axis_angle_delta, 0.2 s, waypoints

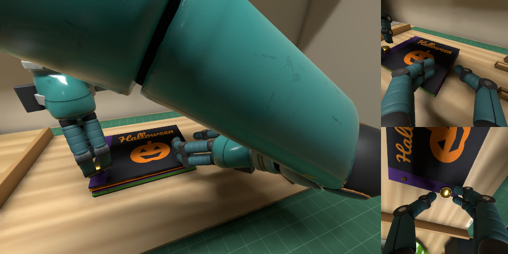R 442 65 64, -1 0 -100, -93 -38 1, 31, tips 0 -25 145, 12 23 146, -12 24 146. L 450 -114 55, 83 43 -37, 45 -89 -1, 38, tips 0 28 146, 12 -27 147, -12 -27 146. Base. Head -19 30. Camera 193 -29 246, 82 -28 -50, -32 -95 0

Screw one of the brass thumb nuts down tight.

right position: 0.0 0.1 0.0; rotation: 0.00 0.00 1.00 27.5; gripper: 3.0; thumb: 0.0 0.1 0.0; index: 0.0 0.0 0.0; middle: 0.0 0.0 0.0
left position: -0.1 0.0 -0.4; rotation: -0.39 0.77 -0.51 1.1; gripper: 3.9; thumb: 0.0 0.0 0.0; index: 0.0 0.0 0.0; middle: 0.0 0.0 0.1
base: 0.0 0.0 0.0
head: 0.3 -0.6
